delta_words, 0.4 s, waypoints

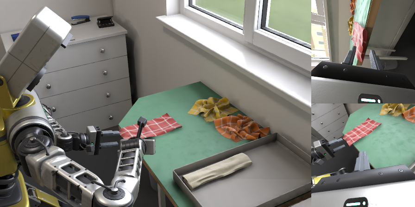R -86 770 1042, 7 53 85, 100 0 -8, 0. L -208 872 1224, 88 24 41, -22 97 -10, 41. Base. Camera 875, -3 50 86, 100 5 0

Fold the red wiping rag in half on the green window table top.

R right 0 open 1 L right 30 down 4 away 16 open 3 B500500500
